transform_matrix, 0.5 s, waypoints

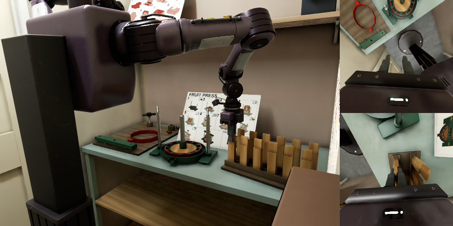R 494 -311 140, 0 0 -100, 98 -21 0, 8. L 332 136 480, 0 0 -100, -63 -78 0, 34. Base. Camera -444 -628 495, 81 54 -23, 54 -84 -5
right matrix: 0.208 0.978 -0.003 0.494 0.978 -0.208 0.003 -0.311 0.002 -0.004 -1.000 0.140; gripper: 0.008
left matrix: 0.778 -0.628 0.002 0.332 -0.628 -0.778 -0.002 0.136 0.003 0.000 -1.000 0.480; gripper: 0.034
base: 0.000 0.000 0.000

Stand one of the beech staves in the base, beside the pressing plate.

right matrix: 0.141 0.990 0.000 0.522 0.990 -0.141 0.020 -0.281 0.019 -0.003 -1.000 0.220; gripper: 0.000
left matrix: 0.778 -0.628 0.002 0.332 -0.628 -0.778 -0.003 0.136 0.003 0.001 -1.000 0.480
base: 0.000 -0.001 0.000
